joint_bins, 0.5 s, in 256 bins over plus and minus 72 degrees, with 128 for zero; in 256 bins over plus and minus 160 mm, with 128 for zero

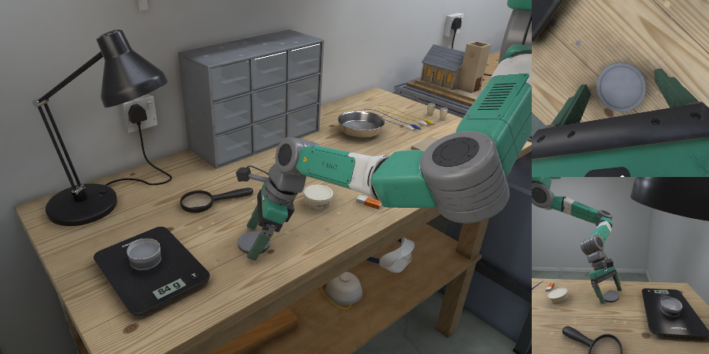R joints -20 73 112 107 138 63 -67, 424 -302 16, 36 -25 -90, -58 -82 0, 97. Torso joints 487. Camera 888 363 664, -52 -68 -52, -79 61 -1

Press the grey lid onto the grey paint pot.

128 128 128 128 128 128 128 97 128
